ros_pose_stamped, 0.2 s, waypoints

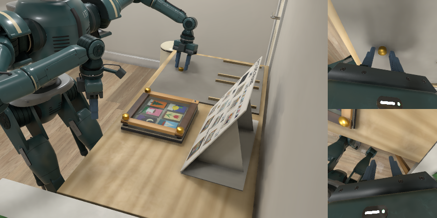R 349 -154 938, 2 0 -100, 75 -66 1, 37. L 265 561 829, 0 -20 -98, 100 1 0, 41. Base. Camera 994 -841 1504, -43 75 -51, 84 53 7
right_pose: {position: {x: 0.3491, y: -0.1544, z: 0.9379}, orientation: {x: 0.912, y: 0.411, z: 0.006, w: 0.005}}
right_gripper: {position: 0.0372}
left_pose: {position: {x: 0.2651, y: 0.5607, z: 0.8293}, orientation: {x: 0.698, y: 0.708, z: -0.074, w: 0.072}}
left_gripper: {position: 0.0405}
base: {forward: 0.0000, left: 0.0000, turn_left: 0.000}

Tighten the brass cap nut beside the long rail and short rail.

right_pose: {position: {x: 0.3493, y: -0.1543, z: 0.9379}, orientation: {x: 0.912, y: 0.411, z: 0.006, w: 0.005}}
left_pose: {position: {x: 0.2645, y: 0.5608, z: 0.8305}, orientation: {x: 0.702, y: 0.712, z: -0.022, w: 0.021}}
base: {forward: 0.0000, left: 0.0001, turn_left: 0.000}
